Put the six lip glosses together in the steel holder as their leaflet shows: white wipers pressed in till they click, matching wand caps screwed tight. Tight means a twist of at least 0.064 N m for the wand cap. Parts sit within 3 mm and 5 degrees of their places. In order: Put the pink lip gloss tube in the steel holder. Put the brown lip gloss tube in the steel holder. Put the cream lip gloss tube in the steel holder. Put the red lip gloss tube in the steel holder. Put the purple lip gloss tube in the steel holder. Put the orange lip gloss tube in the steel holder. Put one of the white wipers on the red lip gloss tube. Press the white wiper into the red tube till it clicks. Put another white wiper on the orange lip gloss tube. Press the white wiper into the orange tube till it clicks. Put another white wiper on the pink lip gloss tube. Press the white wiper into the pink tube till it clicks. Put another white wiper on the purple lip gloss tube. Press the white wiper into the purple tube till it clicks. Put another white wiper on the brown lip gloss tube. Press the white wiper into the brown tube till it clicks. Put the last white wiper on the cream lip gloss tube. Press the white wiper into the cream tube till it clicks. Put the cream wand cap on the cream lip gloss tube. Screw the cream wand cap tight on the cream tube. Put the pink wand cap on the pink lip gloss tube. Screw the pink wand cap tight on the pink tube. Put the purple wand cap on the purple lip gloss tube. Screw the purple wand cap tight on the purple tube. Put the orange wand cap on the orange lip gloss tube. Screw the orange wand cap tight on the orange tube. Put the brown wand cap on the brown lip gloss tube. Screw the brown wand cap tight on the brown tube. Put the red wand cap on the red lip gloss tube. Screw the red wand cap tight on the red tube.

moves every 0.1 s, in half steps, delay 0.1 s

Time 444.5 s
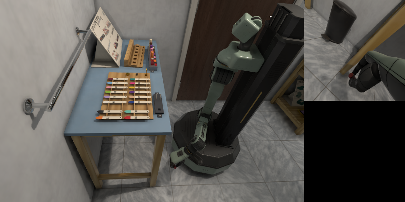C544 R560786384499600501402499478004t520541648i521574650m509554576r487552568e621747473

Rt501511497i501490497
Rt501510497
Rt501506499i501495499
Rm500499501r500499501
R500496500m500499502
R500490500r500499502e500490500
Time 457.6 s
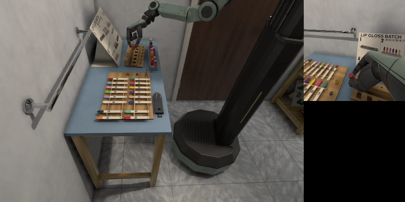C544 R477623505499583444400500502005t520540649i521574651m509554576r487552568e580562496

R498552499m500500502
R498556499t501508498i501492498
R501554498t501509497i501491497m500501500r500500499
R501546498t501510497i501489497m500500498r500501499
R500536500t501511497i502488497
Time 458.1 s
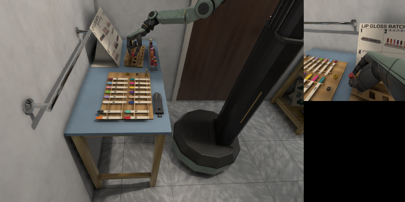C544 R477637505499582443400500502004t520541648i521574651m508554578r487551569e576559498

R499524502t501512496i502487496r500501499
R500512504506500500500t501513496
R501502509513500501500t501511497i501489497
R501496509515502500500t501508498i501494498
R501494507513502499500t501506498m500500501r500499501
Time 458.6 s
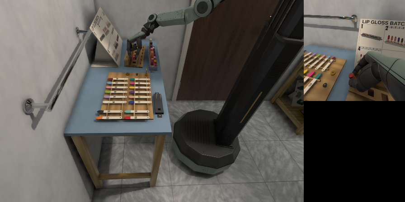C544 R477641506499586449400500502004t520541648i521574651m508554576r487552568e574558499

R501494509513500499500i501494498
R500496511513500499500m500500502r500499502
R499498508513500499500
R500498504512500498500
R501496503511500500500
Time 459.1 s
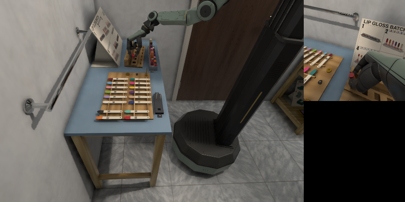C544 R477641509499592460400500503004t520540648i521574650m508553578r487551569e578561495

R501496503513498501500
R501498503513500499500
R499498502513500499500
R499498502
hold
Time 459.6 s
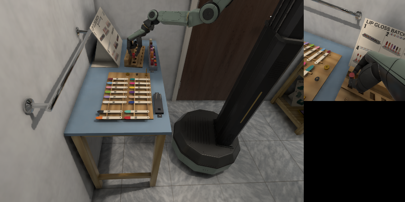C544 R477640510499596471400500502004t520541648i521574650m508553578r487551570e581563492

hold
R501498503506500500500
R500496504511500500500
R500498504513500501500
R500498504513500499500
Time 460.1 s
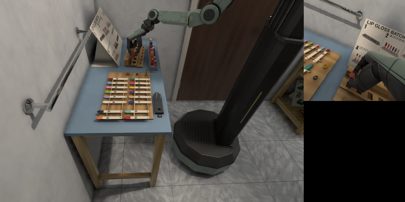C544 R477640511499597476400500502004t520541648i521574650m508553578r487551570e582564491

R500498504513500499500
R500498506513500499500
R500500506513500499500
R500500504513500501500
R500500504513500501500
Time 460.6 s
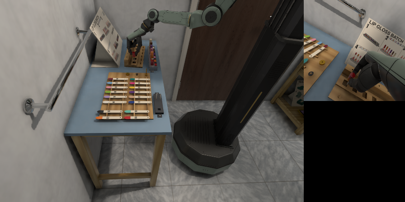C544 R477639513500599488400500502004t520541648i521574650m508553578r487551570e583565488

R500498504513500499500
R500498504513500499500
R500500504511500500500
R500500504506500500500
hold
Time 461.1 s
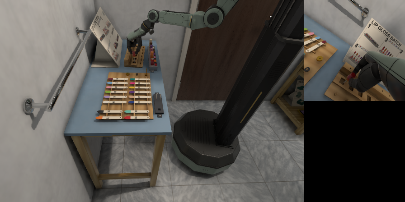C544 R477639515500600499400500502004t520541648i521574650m508553578r487551570e585566486

hold
R500500500
R500498500
R500486496
R500470494t499506499m500500501
R500450496
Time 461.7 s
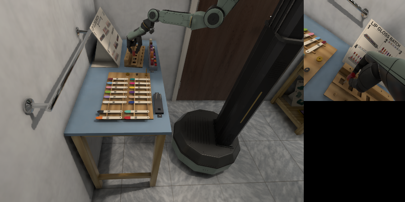C544 R477637515500600500400500502004t520541648i521574650m508553578r487551570e586566485

R502434496
R510430496500498500500t501507498i501493498
R525438493500496500500t501509498i501491498m500500498r500500499
R548460488498492499500t502510497
R569480481497490501500t502511497i502489497r500501498
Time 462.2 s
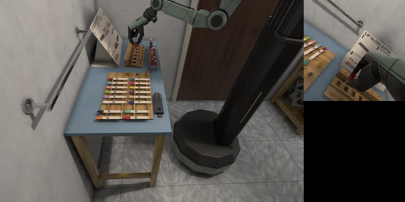C544 R481620513499600500400499500003t519541648i521574650m509553578r487551569e590568484

R576494478497488501500t502512496i502488496m500501499
R579500477497486501500i502487496
R579502477497486503500m500500499
R576506480497488503500t502512496
R556514485497492501500
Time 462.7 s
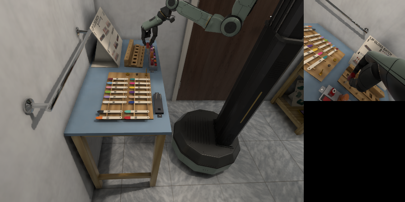C544 R502619507496600498401495489003t519542648i521574650m509554576r487552568e608572477

R534522491498494499500
R515518495
hold
hold
hold
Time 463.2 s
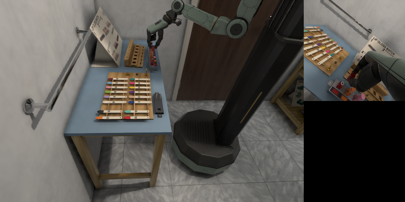C544 R509622505496600497401495485003t519542648i521574650m509554576r487552568e615573473

R502500501489500495500
R501502503480498492500
hold
R497502501496500498500
hold
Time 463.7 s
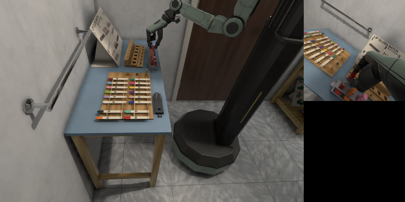C544 R509622505499599488401498485003t519542648i521574650m509554576r487552568e611573476

hold
hold
hold
R499502502500504500500
R502504501500508500500
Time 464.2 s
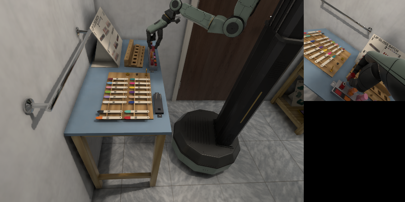C544 R509623505499599488401498485003t519542648i521574650m509554576r487552568e611573476

R503506499500510500500
R501506498500510500500
R500506500500508500500
R499506502500508500500
R500504500
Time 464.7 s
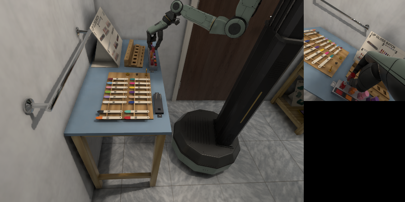C544 R509624505499599487400498494003t519542648i521574650m509554576r487552568e613573475

Rt503512497
hold
R500500500
hold
R500502500500506500500
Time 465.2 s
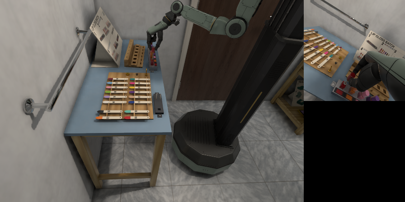C544 R509625505498599488400498495003t520542648i521574650m509554576r487552568e614573474

R500504500500512500500
R503506499500514500500
R503506499500514500500
R500504500499514502500
R500506500499512502500
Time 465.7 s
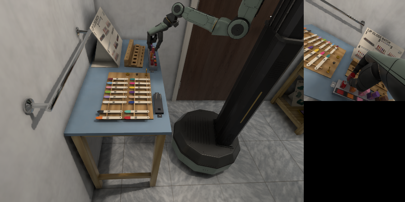C544 R510626505497599488400498507003t520542648i521574650m509554576r487552568e616573473

R503506499502512501500
R503506499503512499500
R500504500500508500500
hold
hold
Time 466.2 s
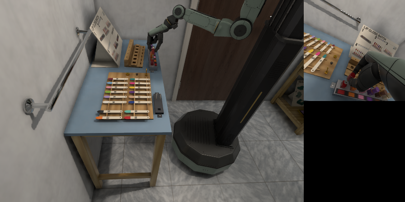C544 R510627505495599488401497516003t520542648i521574650m509554576r487552568e619573471

hold
R498506499500486500500
R498512499500472500500
R497516501500468500500
R497518501500466500500
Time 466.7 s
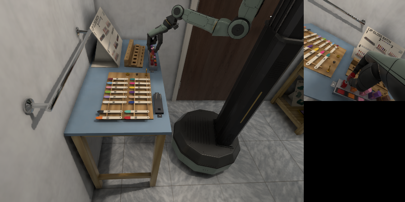C544 R510629505497599488400497502003t520542648i521574650m509554576r487552568e616573472

R497518501500464500500
R497518501500464500500
R497514501500466500500
R497512501500472500500
R498512499498488499500
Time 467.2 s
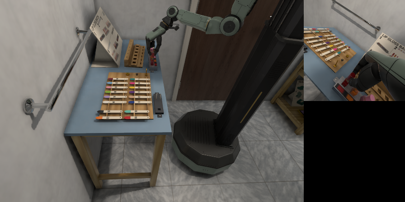C544 R509634505501599488405497470003t520542648i521574650m509554576r487552568e608572478

R500508500499506497500
R503506499500518500500
R504504500500522500500
R503504499500524500500
R500502500502524501500
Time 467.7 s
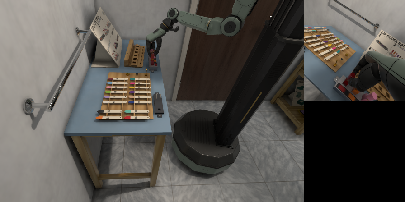C544 R509636505500599487402498479003t520542648i521574650m509554576r487552568e609572478

R502502501500516500500
hold
Rt502513496i502488497
hold
Rt501510497i501491498
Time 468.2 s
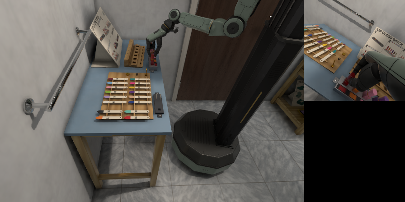C544 R509636505499599487401498489003t520542648i521574651m509554576r487552568e612573476

R501500498500502500500t500503499i500497499
R501500498500504500500t500499500i500500499
R500500500500504500500
R500500500502504501500t500499500i500501500
R499500497506494500500t500499500i500501500
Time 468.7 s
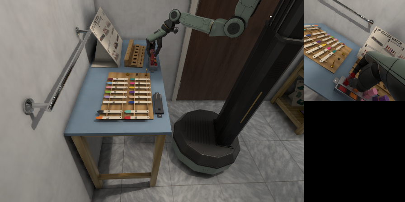C544 R509636505499599487400498491005t520540648i521575650m509554576r487552568e612573475

R498498495509484499500t500497500i499503500
R496498494511480500500t500493500i499505500m500499503r500499503
R498500495511478500500i499504500m500500505r500499506
R499500493511478500500i500502500m500497507r500499506
R499498493511480500500m499499508r500499507
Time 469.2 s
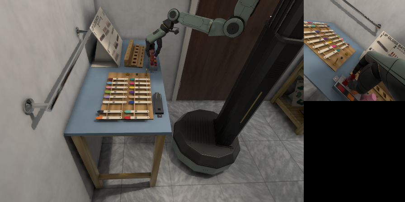C544 R509636504500600496403499475014t520533648i520580650m509553579r487551572e611573475

R500498496506488500500i500499500m499500505r500499506
Rm499501505r500498505
Rm500500503
Rm500500503
R500500500498496499500m500501502
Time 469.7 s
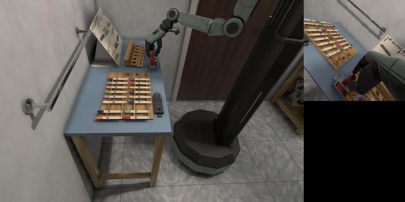C544 R509636503500600500405500468014t520533648i520580650m508552588r487548579e611573476

R500500500500470500500
R500500500500444500500
R499502502499432497500
R499502502501422498500
R498500499500414500500
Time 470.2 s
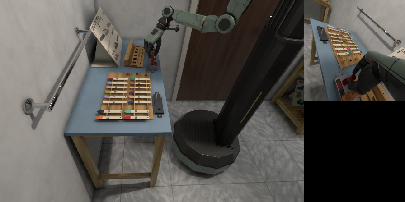C544 R509636504500600501428500431014t520533648i520580650m508553589r487548579e602571482

R499498497498410499500
R501500498499408497500
R500500500499406497500
R500498500501408498500
R500498500501408498500
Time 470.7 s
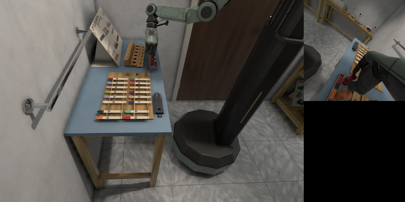C544 R509637503499600500507500400014t520533648i520580650m508553589r487548579e578562493

R501500498501408498500
R501498498501408498500
R501500498502406496500
R501500498502416496500
R501498498501454498500
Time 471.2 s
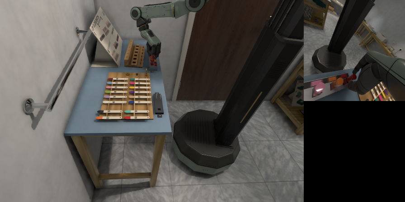C544 R509637503500600499581500442014t520533648i520580650m508553589r487548579e558550493

R503498499503486499500
hold
R500500500
Rt500502500i501496500
Rt500504500i501494500
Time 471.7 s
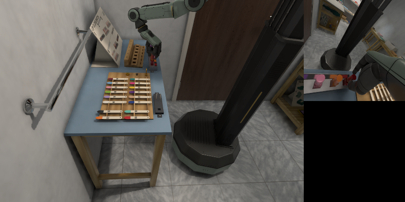C544 R509637503500600500588500453014t520533648i520580650m508553589r487548579e556549490

Rt500504500i501494500
Rt500504500i500494500
Rt499503500i500494500
Rt500499500i500498499
Rt500505499i501494498m500500499r500500499
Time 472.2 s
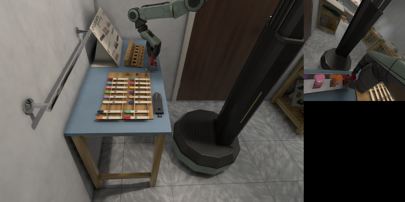C544 R509637503500600500588500453007t519536649i521572651m508553589r487548579e556549490

Rt501510497i501490496m500500496r500500496
Rt502514496i502488496
Rm500500496r500500496
Rm500500496r500500497
Rm500500496r500500497
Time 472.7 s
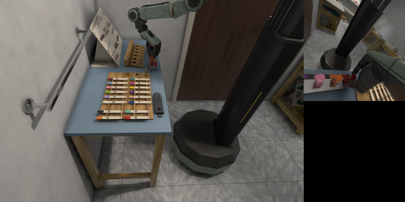C544 R509637503500600500588500453005t519538648i521571650m508553585r487548575e556549490

Ri502488496m500500496r500501497
R500500500500506500500m500500496r500501497
R500500500500520500500
R499500502500530500500m500500497r500501497
R500500500499534502500m500500497
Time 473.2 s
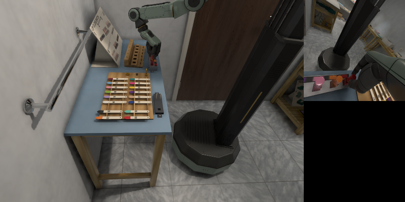C544 R509637503500600501583500444005t519538648i522571650m508553579r487549571e557549491

R500500500499544502500
R500502500500566500500m500501498r500502498
R499502502500582500500
R501502503497568501500
R502504501497552501500
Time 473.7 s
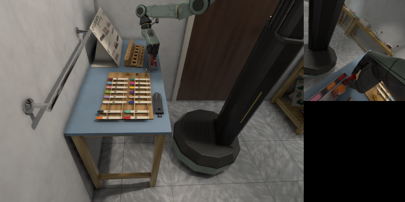C544 R509637503501600501539500408006t519538648i522571650m508554576r487552567e565554495

R500506500499562502500
R499504502501582503500
R502504501500594500500
R502504501499596502500
R502504501501592503500
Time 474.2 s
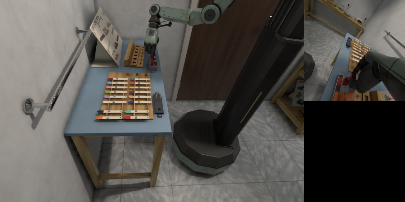C544 R509637503501600500468500405006t519538648i522571650m508554576r487552567e583564492

R502504501502586501500
R500504500502582501500
R500504500501576503500
R502504501501568503500
R502504501502564501500
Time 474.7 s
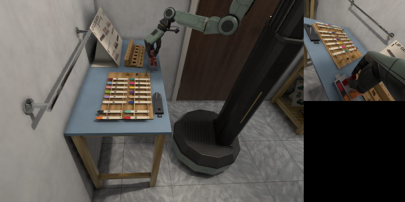C544 R509637504501600499410500457006t519538648i522571650m508554576r487552567e605572479

R502504501502558501500
R502504501502552501500
R503504499502548501500
R503504499502548501500
R503504499502548501500
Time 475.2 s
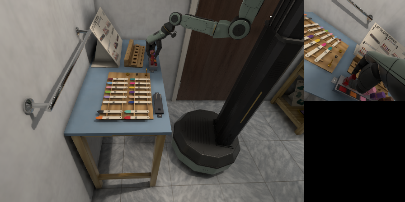C544 R509637504500600499400500508006t519538648i522571650m508554576r487552567e616573472

R501506498503546499500
R500506500503546499500
R503504499501546498500
R503504499500546500500
R500506500502548501500t504512497
